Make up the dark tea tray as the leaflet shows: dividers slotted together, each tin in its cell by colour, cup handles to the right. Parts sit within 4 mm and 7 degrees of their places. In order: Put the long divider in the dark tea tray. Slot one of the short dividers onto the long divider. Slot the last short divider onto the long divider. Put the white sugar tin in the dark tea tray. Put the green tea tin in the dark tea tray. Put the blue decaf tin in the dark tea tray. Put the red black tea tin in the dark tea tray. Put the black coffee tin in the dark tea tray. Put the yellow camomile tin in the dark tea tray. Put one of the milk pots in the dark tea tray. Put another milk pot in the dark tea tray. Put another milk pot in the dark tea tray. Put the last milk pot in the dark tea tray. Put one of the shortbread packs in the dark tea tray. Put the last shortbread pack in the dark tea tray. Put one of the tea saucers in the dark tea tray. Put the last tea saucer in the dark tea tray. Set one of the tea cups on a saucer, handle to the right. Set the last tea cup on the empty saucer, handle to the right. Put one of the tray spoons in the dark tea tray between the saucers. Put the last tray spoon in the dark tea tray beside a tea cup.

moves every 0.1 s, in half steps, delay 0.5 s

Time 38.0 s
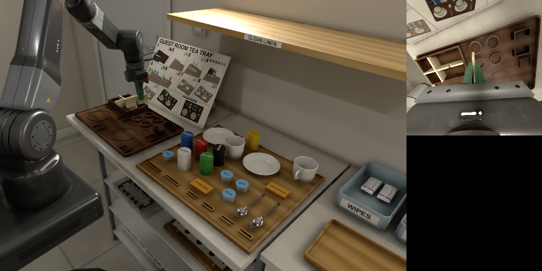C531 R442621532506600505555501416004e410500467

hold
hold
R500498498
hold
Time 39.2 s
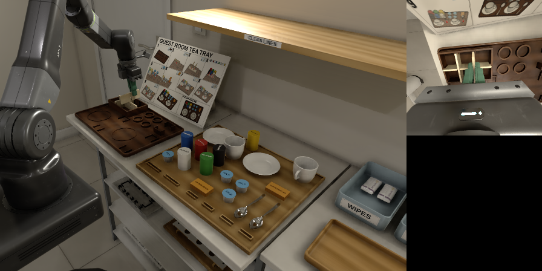C531 R432625548506600506568500427004e405508477

R500504496500498500500
R498508496
R498510498
R498510498
R498508496
R498508494
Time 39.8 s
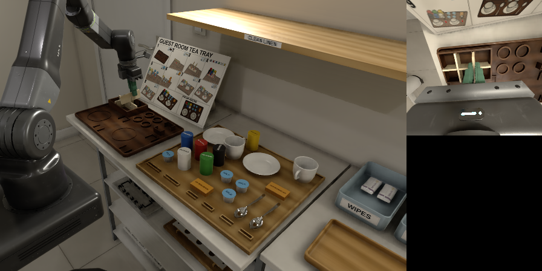C531 R433625548506600506569500427004e405508477

R498508494
R498508496
R500508496498500502500
R500508498494500508500
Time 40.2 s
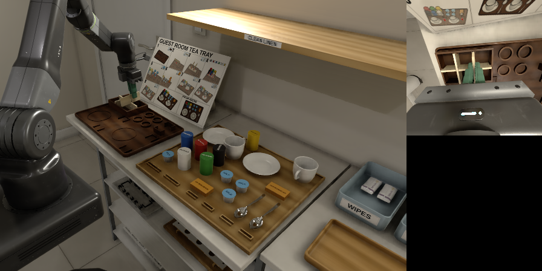C531 R432628548506600506569500428004e405509478

R502508498491500510500
R502508500491500510500
R502506498
R500508498
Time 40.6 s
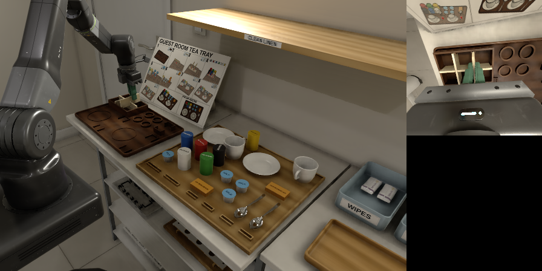C531 R432630548506600506569500428004e405510478

R500508498
R500510498
R500510498
R500510498
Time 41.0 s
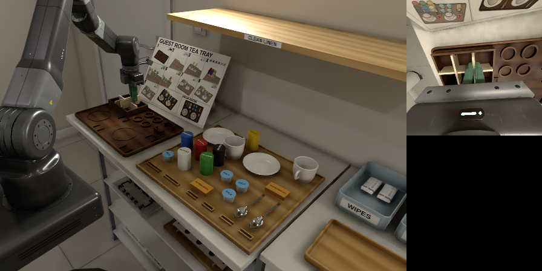C531 R432632548501600501569500428004e407513481

R500510496
R500510496
R500506498
hold
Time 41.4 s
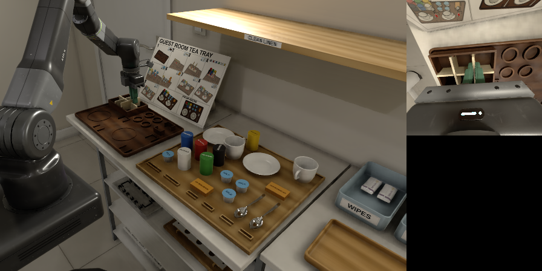C531 R432634548500600500569500428004e407514482

hold
R500500498500500500511
hold
hold
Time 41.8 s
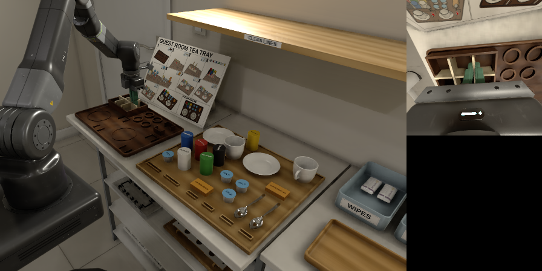C531 R432637548500600500569500428004e408515484

hold
hold
hold
R502472496
R505444490500498500509
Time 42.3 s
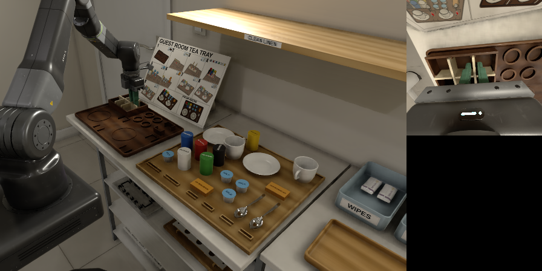C531 R432637548500600500569500428015e408516484

R516432469500490500500
R529436446500484500516
R544456424500484500500
R551480413500484500524
R554494407500484500500
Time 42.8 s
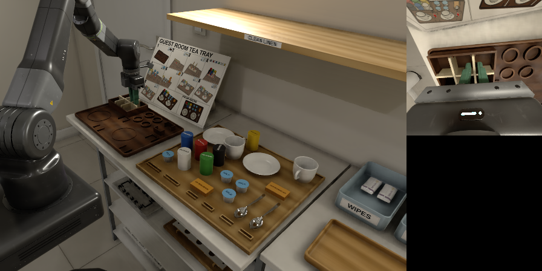C531 R433633548500600500569500428015e407515483

R552496405500484500508
R554496405498484500500
R554498407498484500507
R554498407500484500500
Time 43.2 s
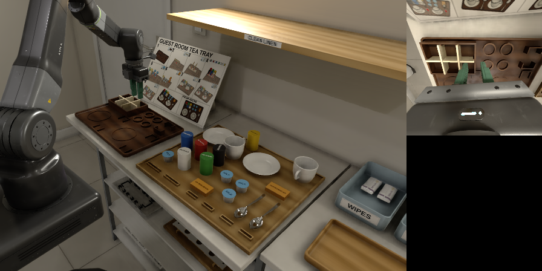C531 R440622535500600500576500436038e410504472

R552498405500482500503
R552498405500482500500
R554498407500484498500
R554498407498484498500
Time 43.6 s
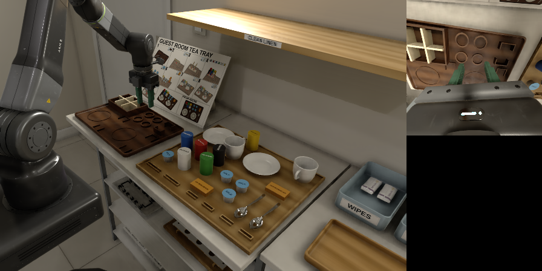C531 R450622517500600500583500444047e415498461

R554498407498484498500
R552498407498484500500
R552498407500484500500
R554498407500484498500
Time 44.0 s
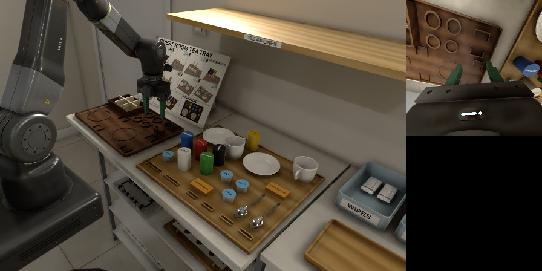C531 R462622497499600501590501456057e421493451

R554500407498484498500
R551500409498484500500
R549500413498484500500
R540504430500484498500
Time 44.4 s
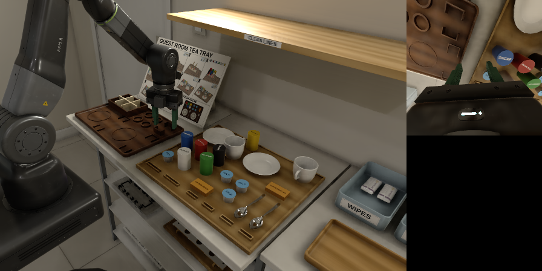C531 R475621474499600500595501469057e427491442

R527506451500486498500
R512504475498492500500
R502500492
hold
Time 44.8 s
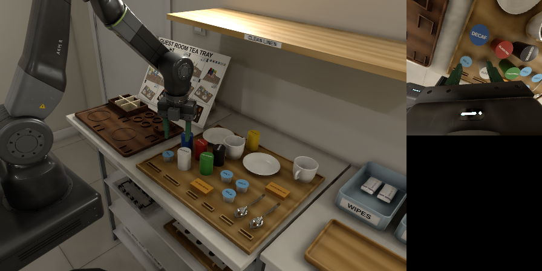C531 R485622457500600500598501479057e433490434

hold
hold
hold
R496500502
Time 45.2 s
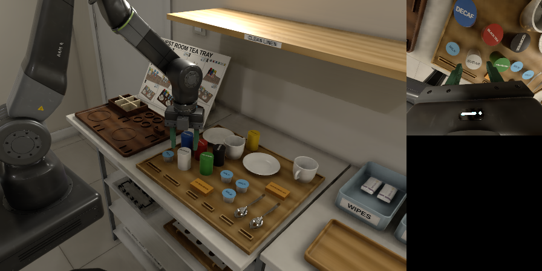C531 R492623445500600500599500489057e438490430

hold
hold
hold
R498516502
R498532504
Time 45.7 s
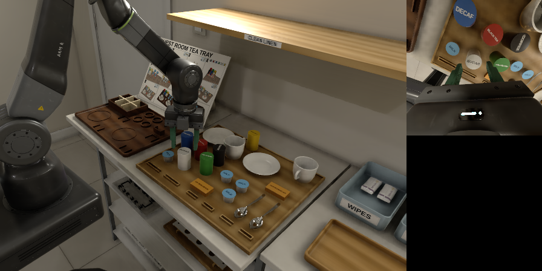C531 R492623445500600500599500489057e438490430

R498538502
R498534500
R498520500
hold
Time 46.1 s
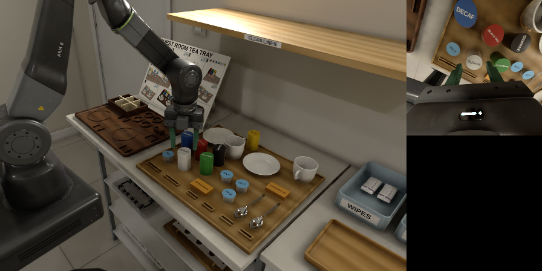C531 R491623446500600500599500489057e438490430

hold
R498498498502500498478
hold
R498498500500500500500
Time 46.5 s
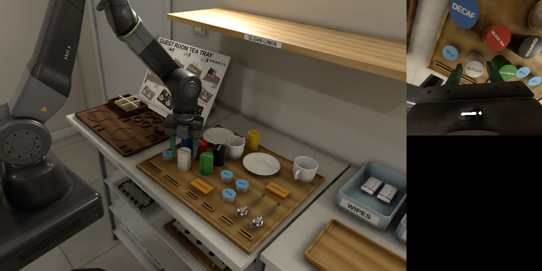C531 R491630446500600500599500489057e443494434

hold
hold
hold
hold
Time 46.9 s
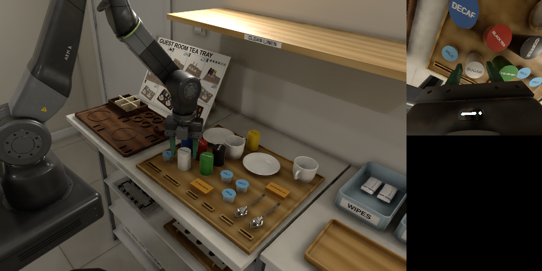C531 R491631446500600501599500489057e443494434

R498500500500500500491
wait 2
R496474504
R489450513
R470444538
R452454563
R441470579
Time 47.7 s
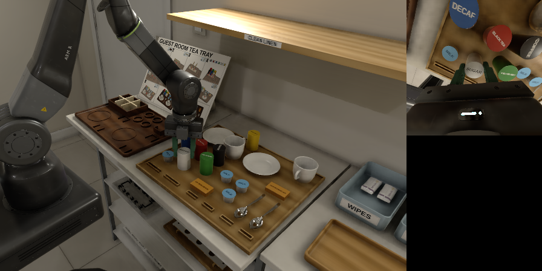C531 R491631446500600500599500489042e443494434

R439486585
R437494584
R437496584
R439496587
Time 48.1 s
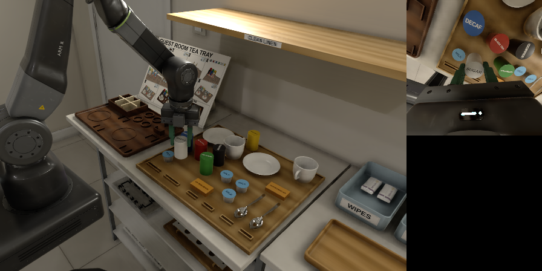C531 R487622452500600500599500489042e436490432

R439496587
R437498586
R437498584
R439496587
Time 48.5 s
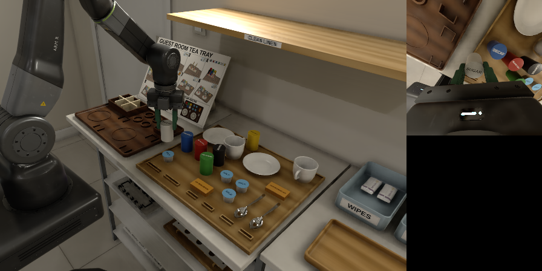C531 R474619471500600500599500489042e426488437

R439496585
R439498585
R439498585
R439498585
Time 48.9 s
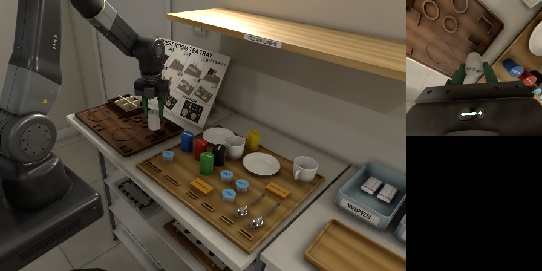C531 R461618490500600500599500489041e420489444

R439498585
R439500585
R443502579
R454508561
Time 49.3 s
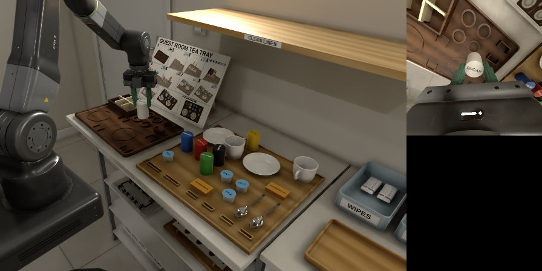C531 R447618509500600500599500489041e414492453

R467512542
R485508521
hold
hold
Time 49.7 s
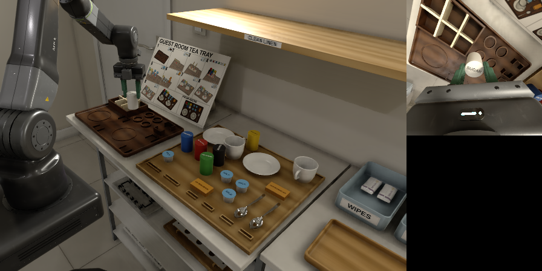C531 R434618528500600500599500489041e408497462

R500498496
hold
hold
hold
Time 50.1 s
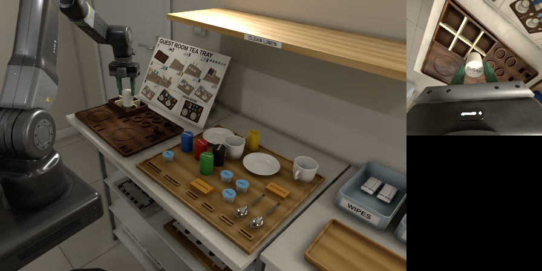C531 R428620536500600500599500489041e405502469

hold
R502496494
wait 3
R500508500498500500500
R502520500496500500500
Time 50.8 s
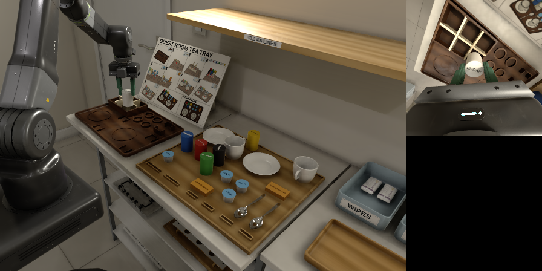C531 R428620536500600500599500489041e405502469

R502532498
R500540496
R498536496
R500526498
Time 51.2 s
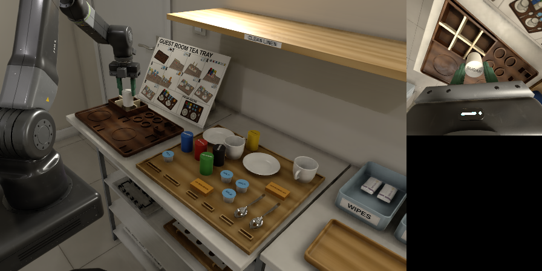C531 R429620536500600500599500489041e405501469

R500514498
hold
hold
R500498498
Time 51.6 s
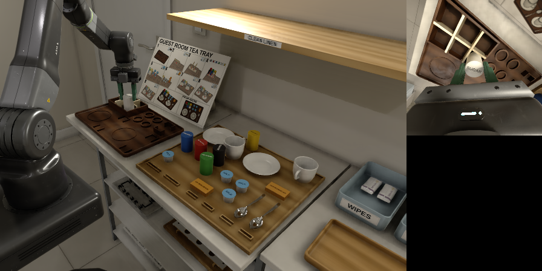C531 R429627536500600498599500489041e405505473

hold
hold
hold
R500498498500500500512
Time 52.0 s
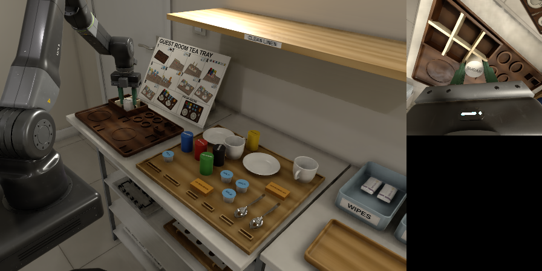C531 R429630536500600498599500489041e405507475

hold
hold
hold
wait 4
R502472494
